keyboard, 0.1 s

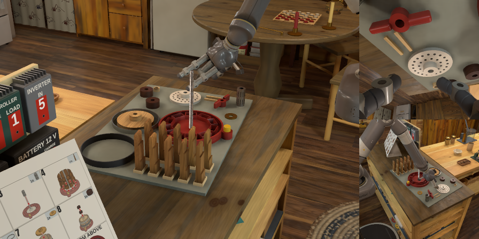R 112 684 1649, -39 84 38, -76 -6 -64, 54, tips 0 -40 176, 30 125 157, 0 37 178, -30 124 157. Base. Camera 806, 0 46 89, 100 -1 0

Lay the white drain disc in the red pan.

> a19 f3 w10 q4
